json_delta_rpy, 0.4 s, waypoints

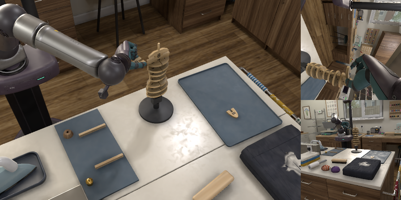R 469 394 1198, -7 83 -55, -100 -8 0, 19, tips 13 25 124, 16 73 125, 6 44 66, -10 42 59, -22 41 53. Base. Camera 1212 7 1950, -57 33 -75, 49 87 1

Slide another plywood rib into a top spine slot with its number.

{"arm": {"position": {"x": 1.5, "y": 13.1, "z": -0.2}, "rotation": {"roll": -1.2, "pitch": 2.0, "yaw": -2.9}, "grip": 0.04, "thumb": {"thumb_x": 2.0, "thumb_y": 5.0, "thumb_z": -1.0}, "index": {"index_x": 0.4, "index_y": -5.0, "index_z": -0.9}, "middle": {"middle_x": 0.0, "middle_y": 0.0, "middle_z": 1.0}, "ring": {"ring_x": 0.0, "ring_y": 0.0, "ring_z": 1.0}, "little": {"little_x": 0.2, "little_y": 0.0, "little_z": 0.2}}, "base": {"forward": -0.4, "left": 0.2, "turn_left": 0.0}}
